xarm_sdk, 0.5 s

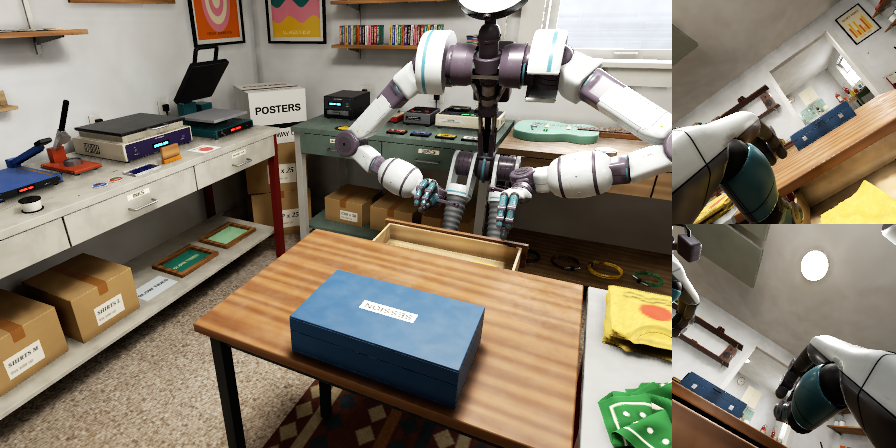R 364 -125 834, 97 0 -25, 25 0 97, 4, tips 22 46 153, 30 72 154, 6 70 154. L 492 169 855, 71 0 -71, -71 0 -71, 70, tips 22 -13 153, 30 -103 154, 5 -103 154. Base. Camera 1824 294 1456, -80 -42 -42, -45 89 -2
right.set_servo_cartesian([363.8, -124.6, 834.2, 104.7, 0.2, 89.9])
right.set_gripper_position(28)
right.move_thumb(21.8, 46.4, 152.6)
right.move_index(29.6, 71.7, 154.3)
right.move_middle(5.6, 69.6, 154.3)
left.set_servo_cartesian([491.8, 168.7, 854.5, -135.0, 0.2, -90.0])
left.set_gripper_position(500)
left.move_thumb(21.8, -12.6, 152.8)
left.move_index(29.9, -102.9, 154.4)
left.move_middle(5.4, -102.9, 154.3)
base.move(0.0, 0.0, 0.0)

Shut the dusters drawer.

right.set_servo_cartesian([349.4, -122.2, 757.2, 88.6, 0.0, 89.9])
right.set_gripper_position(25)
right.move_thumb(21.3, 45.9, 153.8)
right.move_index(29.6, 70.2, 154.7)
right.move_middle(5.9, 70.6, 154.4)
left.set_servo_cartesian([481.5, 190.7, 863.1, -128.2, 0.3, -90.1])
left.move_thumb(21.8, -12.4, 152.8)
left.move_index(29.8, -103.1, 154.4)
left.move_middle(5.5, -103.1, 154.3)
base.move(0.1, 0.0, 0.0)
